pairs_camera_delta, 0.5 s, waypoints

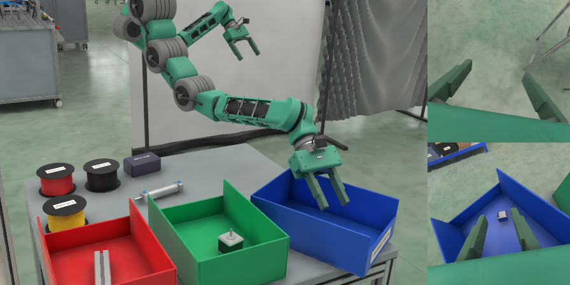R 272 141 1041, 31 85 -43, -91 13 -38, 46. L 158 -397 2108, 50 85 -16, -73 31 -61, 104. Base. Camera 612, 2 -93 -37

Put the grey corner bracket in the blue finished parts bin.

R: position x=-23 y=-68 z=+29 rotation rx=+0.1 ry=-0.2 rz=-0.1 grip=+57 | L: position x=+0 y=+0 z=+0 | base forward=+0 left=+0 turn_left=+0.0
